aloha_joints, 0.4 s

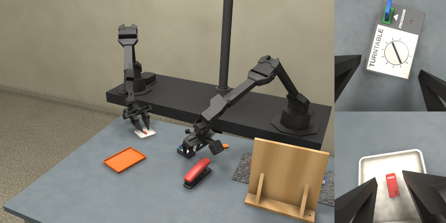R joints 33 24 115 72 22 79, 422 -149 25, 24 58 -78, 93 -37 2, 30. L joints 30 42 74 23 60 92, 488 141 24, -8 -34 -94, -96 30 -2, 66. Camera 1488 631 773, -76 -47 -45, -51 86 -2
[0.529, 0.729, 1.287, 0.394, 1.053, 1.610, 1.00, 0.575, 0.418, 2.012, 1.264, 0.381, 1.386, 0.45]

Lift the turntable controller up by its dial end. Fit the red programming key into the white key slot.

[0.527, 0.739, 1.291, 0.398, 1.043, 1.598, 1.00, 0.575, 0.427, 2.015, 1.300, 0.375, 1.359, 0.45]
